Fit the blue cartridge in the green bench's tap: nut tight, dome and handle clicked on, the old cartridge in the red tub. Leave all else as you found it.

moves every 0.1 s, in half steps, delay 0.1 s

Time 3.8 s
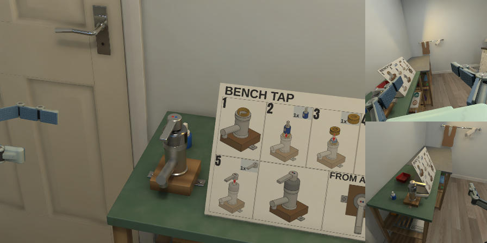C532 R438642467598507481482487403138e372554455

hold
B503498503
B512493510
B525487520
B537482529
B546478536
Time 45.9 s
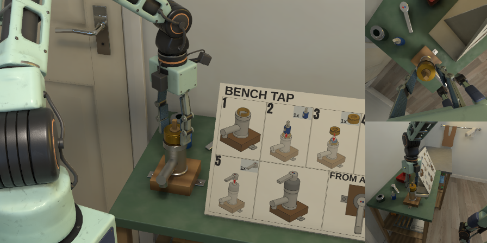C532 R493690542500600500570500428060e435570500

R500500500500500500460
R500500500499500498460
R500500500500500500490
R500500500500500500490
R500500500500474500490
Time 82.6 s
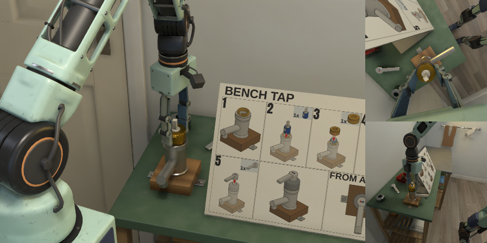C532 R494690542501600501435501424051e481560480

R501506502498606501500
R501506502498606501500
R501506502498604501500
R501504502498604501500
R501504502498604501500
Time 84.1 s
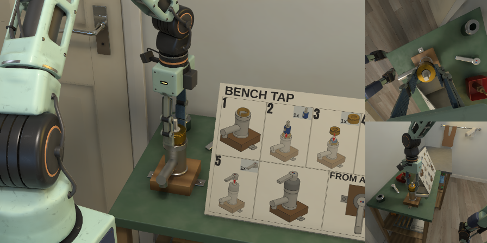C532 R493690543499600500561500580051e451562493

R504502500497604499500
R504502500498604501500
R503502498500604500500
R503502498500600500500
R504502500497582499500
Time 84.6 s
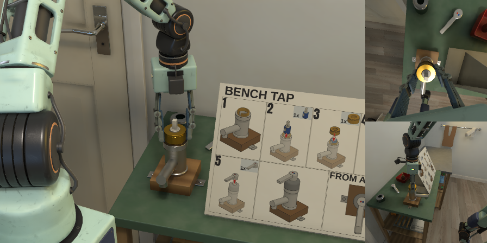C532 R493690543500600501600500504051e444565496

R504502500498560501500
R503502498500538500500
R502504499500520500510
R502504499500510500500
hold
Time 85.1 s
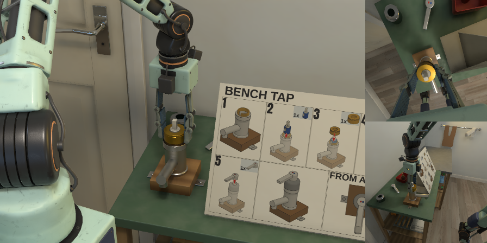C532 R494691543500600500593500463053e440567499

R500500500
R500500500500492500500
R500500500500454500500
R500500500500412500500
R500498500500396500500
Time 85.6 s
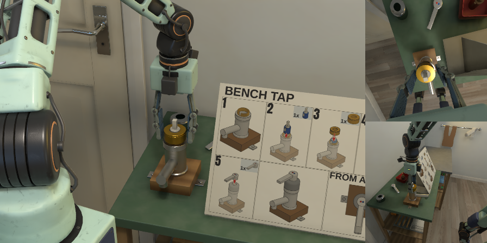C532 R494691542500600500599500485061e441567498

R500498500500392500500
R500500500500392500500
R500500500501394502500
R500500500501394502500
R501498502502392499500
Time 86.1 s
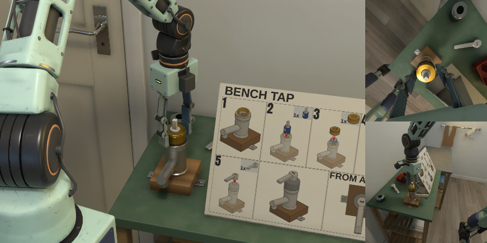C532 R494691542499600500563501577061e450563494

R500500500502394499500
R500500500500394500500
R500500500500394500500
R500500500501394502500
R499500498501392502500
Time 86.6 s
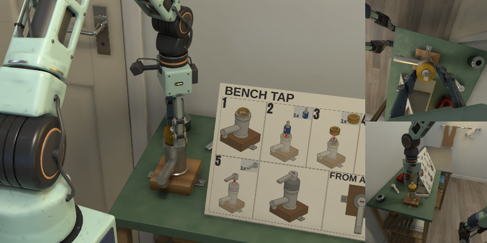C532 R494691542500600500457500590061e462560489

R500500500500394500500
R498500501500392500500
R498500501500394500500
R502500499500394500500
R500500500500394500500
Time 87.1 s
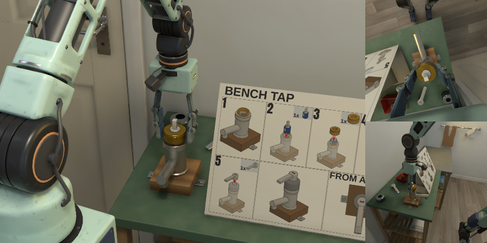C532 R494691542501600499400501509061e471559485

R500500500501394502500
R500500500501394502500
R500500500502392499500
R500500500502394499500
R500500500500394500500
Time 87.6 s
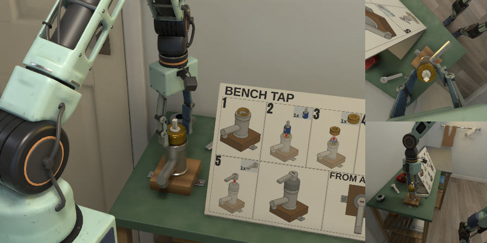C532 R494691543501600500433501425061e479560482

R500500500500394500500
R500500500501394502500
R499500498501392502500
R500500500502392499500
R498500501502392499500
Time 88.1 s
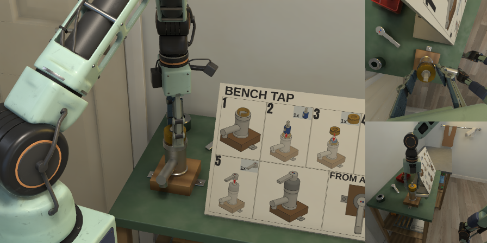C532 R494691542500600500529500404061e489563477

R500500500501394502500
R502500499501394502500
R500500500502392499500
R498500501502400499500
R499500498500440500500
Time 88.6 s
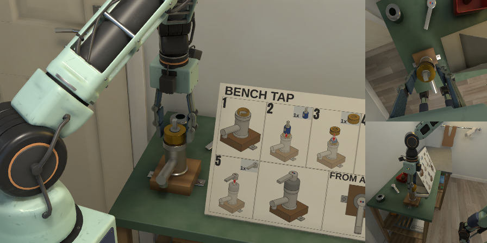C532 R494691543500600500599500484061e499569472

hold
R500500500500498500500
hold
R500500500500500500460
R500500500500500500460
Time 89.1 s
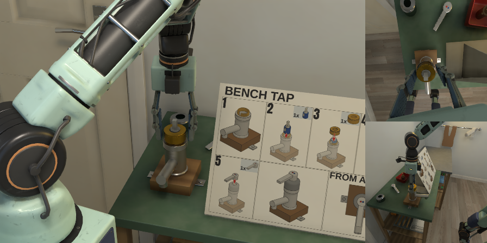C532 R494691543500600500600500493061e500570472

R500500500500500500460
R500500500500502500460
R500500500500502500490
R500500500500500500490
R500500500500506500490
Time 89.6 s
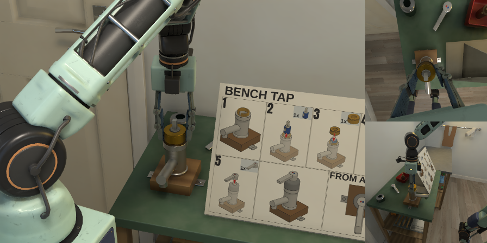C532 R494691542500600500600500493051e500570472

R500500500500544500500
R500500500498584501500
R500500500498600501500
R500502500498602501500
R500502500500604500500
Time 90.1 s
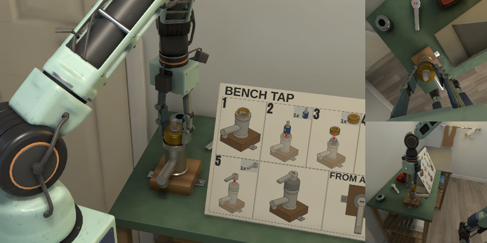C532 R494691542500600500570500429051e494566475

R500502500500604500500
R500502500498604501500
R500502500498604501500
R500502500497604499500
R500502500497602499500
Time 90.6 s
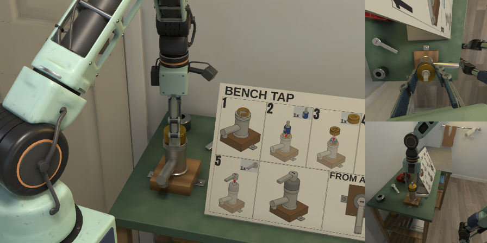C532 R494691542500600501487501401051e487562478

R500502500497602499500
R501502502497602499500
R501502502497604502500
R501502502498602501500
R501502502498602501500
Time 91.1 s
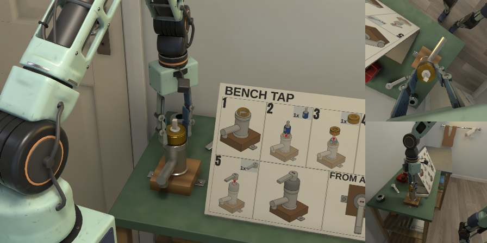C532 R494691542500600500410501456051e477560482

R501502502498602501500
R501502502498604501500
R503502501498604501500
R503502501498604501500
R503502501500604500500
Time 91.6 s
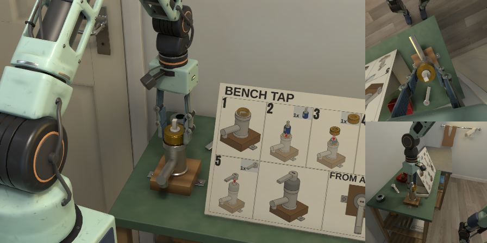C532 R494691542500600499414500551051e468559487

R503504501499604498500
R503504501499602498500
R503504501499602498500
R503504501499604498500
R503504501499604498500
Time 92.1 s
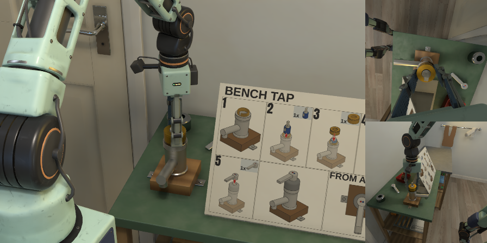C532 R493691542499600500496500600051e459560490

R503504501497602499500
R503504501497602499500
R503504501497604499500
R503504501497602499500
R503504501497602499500
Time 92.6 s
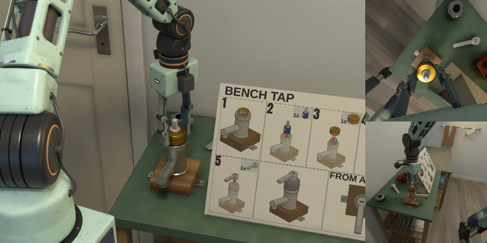C532 R493691542499600501582500558051e450563494

R503504501497604499500
R503504501500600500500
R503504501500580500500
R503504501500556500500
R503502501500536500500
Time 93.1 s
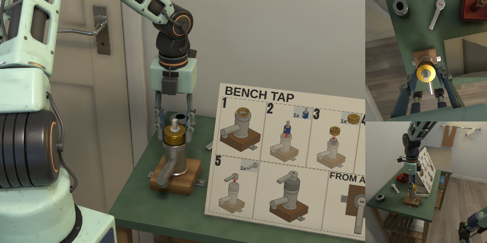C532 R493691543500600501597500476051e441567498

R503502501500520500510
R503502501500508500509
hold
hold
R499502498500492500500
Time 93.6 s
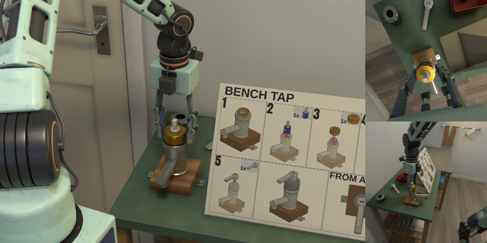C532 R494691543500600501593500462060e440568499

R499502498500454500500
R499500498500414500500
R502500499500396500500
R500500500500392500500
R500500500500392500500
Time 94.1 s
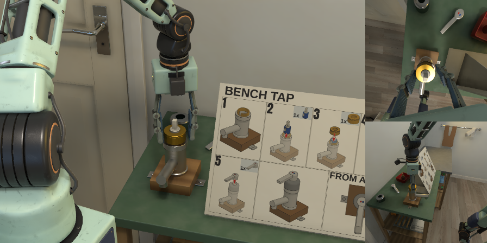C532 R494691542500600500593500536060e447564496

R498498501500394500500
R500498500500392500500
R500500500500394500500
R500500500501392502500
R500500500501392502500
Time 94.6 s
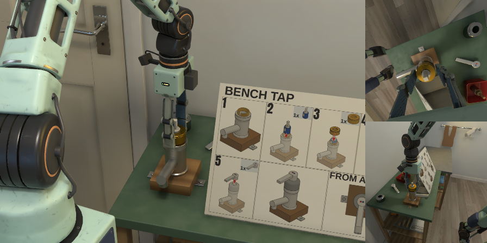C532 R494691542500600500527500596060e454562493

R500500500500394500500
R498500501500394500500
R498500501501392502500
R502500499501394502500
R502500499500394500500
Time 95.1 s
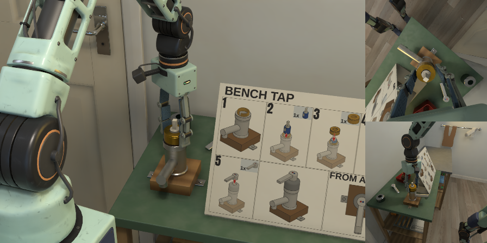C532 R494691542500600499431500572060e464560489

R498500501502394499500
R498500501503394501500
R499500498500392500500
R502500499500392500500
R500500500500394500500
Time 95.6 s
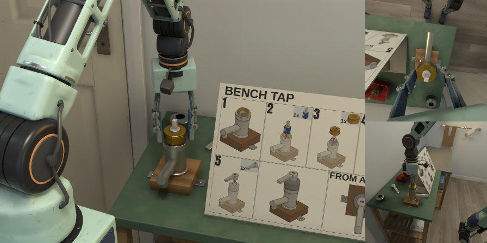C532 R494691542501600500402501478060e473560484

R500500500500394500500
R500500500500392500500
R500500500501394502500
R500500500501392502500
R500500500502394499500
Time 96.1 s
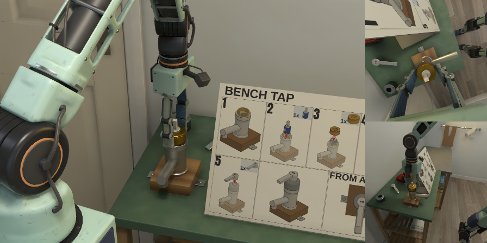C532 R494691542500600500468500405060e483562480

R500500500502394499500
R499498498501394502500
R500500500501392502500
R500500500502392499500
R500500500502394499500
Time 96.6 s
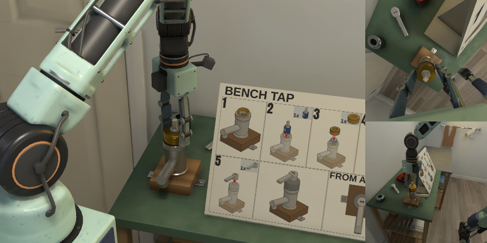C532 R494691542500600500573500431060e494566474

R500500500500394500500
R500500500501402502500
R500500500501438502500
hold
R500500500500498500500
